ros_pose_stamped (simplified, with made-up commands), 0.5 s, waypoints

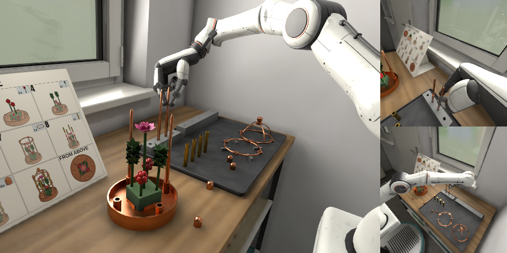R 704 -230 162, -21 37 -91, 87 49 0, 0, tips 22 54 176, 24 77 178, 9 61 101, -14 57 90, -30 56 81. Base. Camera 228 486 412, 44 -82 -36, -86 -50 11
pose: {position: {x: 0.7041, y: -0.2303, z: 0.1623}, orientation: {x: -0.492, y: -0.843, z: -0.108, w: 0.188}}
gripper: {position: 0.0000}
thumb: {thumb_x: 0.0216, thumb_y: 0.0543, thumb_z: 0.1762}
index: {index_x: 0.0236, index_y: 0.0767, index_z: 0.1781}
middle: {middle_x: 0.0091, middle_y: 0.0612, middle_z: 0.1011}
ring: {ring_x: -0.0137, ring_y: 0.0571, ring_z: 0.0900}
little: {little_x: -0.0299, little_y: 0.0559, little_z: 0.0808}
base: {forward: 0.0000, left: 0.0000, turn_left: 0.000}

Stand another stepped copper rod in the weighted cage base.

pose: {position: {x: 0.7038, y: -0.2305, z: 0.1761}, orientation: {x: -0.492, y: -0.843, z: -0.108, w: 0.187}}
thumb: {thumb_x: 0.0234, thumb_y: 0.0693, thumb_z: 0.1710}
index: {index_x: 0.0256, index_y: 0.0607, index_z: 0.1721}
middle: {middle_x: 0.0091, middle_y: 0.0616, middle_z: 0.0939}
ring: {ring_x: -0.0137, ring_y: 0.0581, ring_z: 0.0835}
little: {little_x: -0.0297, little_y: 0.0575, little_z: 0.0754}
base: {forward: 0.0001, left: -0.0002, turn_left: 0.000}
